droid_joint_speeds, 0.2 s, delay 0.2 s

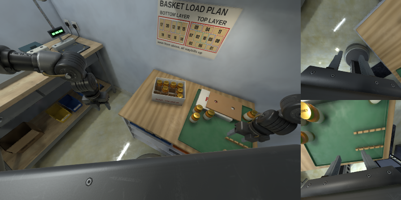R joints 102 95 -123 137 -75 -17 -20, 233 -487 161, 0 0 -100, -50 -87 0, 62. L joints 103 35 -115 123 -69 0 -5, 441 241 221, 0 0 -100, 1 -100 0, 50. Torso joints 821. Base. Head -5 55. Camera 123 -5 726, 57 -5 -82, -8 -100 0

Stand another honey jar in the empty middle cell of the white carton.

[0.00, 0.02, 0.01, 0.02, -0.02, 0.00, 0.01, 0.44, 0.00, 0.01, 0.00, -0.01, 0.00, 0.00, -0.04, 0.55, 0.000, 0.000, 0.000, 0.04, 0.00, 0.00]
